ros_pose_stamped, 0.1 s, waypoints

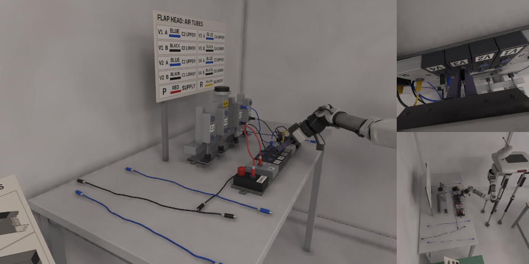R 737 95 916, 71 0 -70, 0 100 0, 11. Base. Camera 469 1195 1300, 50 -82 -28, -85 -52 1
pose: {position: {x: 0.7370, y: 0.0948, z: 0.9159}, orientation: {x: 0.002, y: 0.923, z: -0.001, w: 0.385}}
gripper: {position: 0.0105}
base: {forward: 0.0000, left: 0.0000, turn_left: 0.000}

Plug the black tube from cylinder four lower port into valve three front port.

pose: {position: {x: 0.7369, y: 0.0948, z: 0.9164}, orientation: {x: 0.002, y: 0.922, z: -0.001, w: 0.388}}
gripper: {position: 0.0286}
base: {forward: 0.0007, left: -0.0004, turn_left: 0.000}
